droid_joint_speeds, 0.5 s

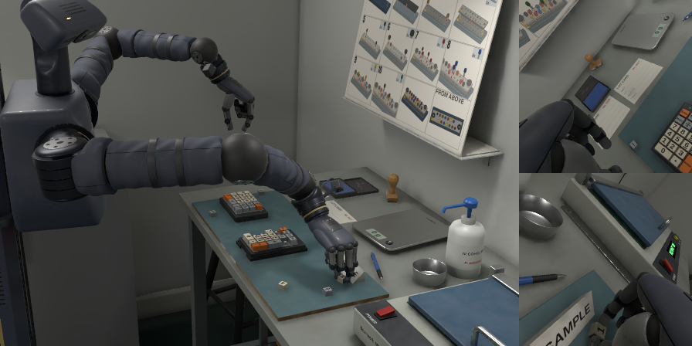R joints 97 19 -124 79 65 -86 129, 633 -216 27, 6 -12 -99, 46 -88 13, 6, tips 15 31 124, 16 60 125, 7 44 74, -10 40 66, -21 39 59. L joints 135 68 -125 115 89 -63 35, 501 297 222, -8 2 -100, -97 21 8, 11, tips 15 -28 125, 15 -65 126, 6 -44 74, -10 -40 66, -21 -39 59. Torso joints 577. Base. Camera 143 -1485 793, 21 91 -36, 97 -23 1

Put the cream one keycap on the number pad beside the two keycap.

[0.04, -0.04, 0.05, 0.08, 0.06, -0.13, 0.09, 0.95, 0.000, 0.000, 0.000, 0.000, 0.000, 0.000, 0.000, 0.000, 0.000, 0.000, 0.000, -0.003, 0.001, 0.000, -0.002, 0.00, 0.01, 0.00, 0.00, 0.00, 0.00, 0.00, 0.89, 0.000, 0.000, 0.000, 0.000, 0.000, 0.000, 0.000, 0.000, 0.000, 0.000, 0.000, 0.000, 0.000, 0.000, 0.000, 0.000, 0.000, 0.000, 0.000]
